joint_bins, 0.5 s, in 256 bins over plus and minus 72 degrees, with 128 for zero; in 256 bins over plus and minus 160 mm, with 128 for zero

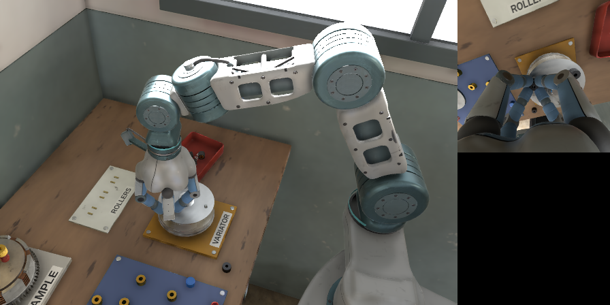R joints 68 -94 23 94 0 63 167, 486 26 86, 0 0 -100, -77 -64 0, 12, tips 0 -15 157, 16 0 156, 0 16 156, -16 0 156. Torso joints 485. Camera 130 449 764, 34 -64 -69, -86 -52 5

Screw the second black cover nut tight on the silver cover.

128 128 128 128 128 128 124 26 128 116 134 144 128 136 128 145 137 112 128 136 128
